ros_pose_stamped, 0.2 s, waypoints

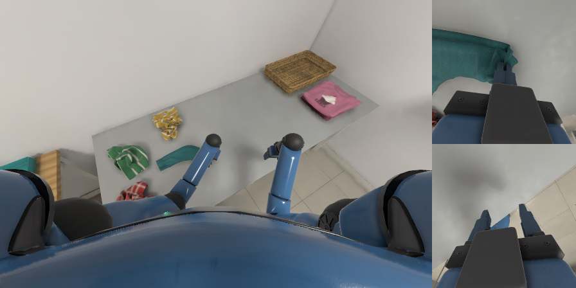R 424 -301 919, 18 0 -98, 0 -100 0, 60. L 460 38 819, 5 12 -99, -41 -90 -13, 4. Base. Head 0 60. Camera 97 0 1626, 50 0 -87, 0 -100 0
right_pose: {position: {x: 0.4240, y: -0.3009, z: 0.9191}, orientation: {x: 0.996, y: -0.001, z: 0.088, w: 0.001}}
right_gripper: {position: 0.0604}
left_pose: {position: {x: 0.4596, y: 0.0382, z: 0.8194}, orientation: {x: -0.976, y: 0.211, z: -0.013, w: 0.062}}
left_gripper: {position: 0.0038}
base: {forward: 0.0000, left: 0.0000, turn_left: 0.000}
head: {pan: 0.002, tilt: 1.048}

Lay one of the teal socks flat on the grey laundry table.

right_pose: {position: {x: 0.4244, y: -0.3007, z: 0.9187}, orientation: {x: 0.996, y: -0.001, z: 0.088, w: 0.001}}
left_pose: {position: {x: 0.4616, y: 0.0402, z: 0.8274}, orientation: {x: -0.977, y: 0.211, z: -0.006, w: 0.024}}
left_gripper: {position: 0.0030}
base: {forward: 0.0008, left: -0.0004, turn_left: -0.001}
